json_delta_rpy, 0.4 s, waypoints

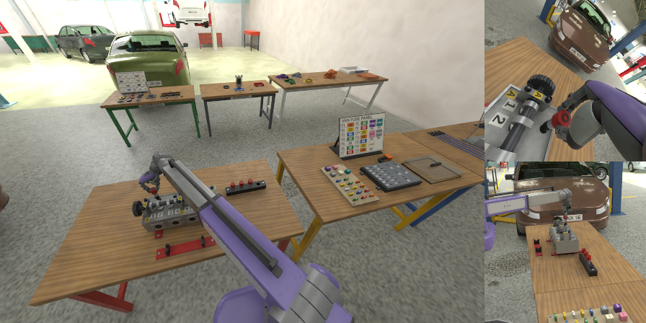R 686 484 214, 0 0 -100, 17 98 1, 22, tips 11 26 121, 25 61 122, 7 65 123, -8 29 64, -17 31 56. Base. Camera 38 152 905, 72 -18 -67, -25 -97 0

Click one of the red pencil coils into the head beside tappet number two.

{"arm": {"position": {"x": 0.6, "y": -1.0, "z": 1.5}, "grip": 0.08, "thumb": {"thumb_x": 8.4, "thumb_y": 36.0, "thumb_z": -15.9}, "index": {"index_x": -4.4, "index_y": -18.7, "index_z": -6.5}, "middle": {"middle_x": -2.3, "middle_y": -19.6, "middle_z": -9.2}, "ring": {"ring_x": 0.4, "ring_y": 0.5, "ring_z": -0.8}, "little": {"little_x": 0.8, "little_y": 0.2, "little_z": 1.3}}, "base": {"forward": 0.0, "left": 0.1, "turn_left": 0.0}}
